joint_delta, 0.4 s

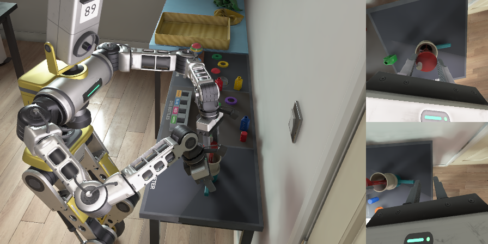R joints 71 27 -59 91 -121 88 28, 562 -93 174, 40 19 -90, 42 -91 0, 32. L joints 85 26 -78 88 -102 94 49, 513 91 168, 16 -4 -99, -20 -98 0, 51. Torso joints 369. Base. Camera 706 -866 1022, -24 75 -62, 94 34 5

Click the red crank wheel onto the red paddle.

L485493490481484479489490 B500500500
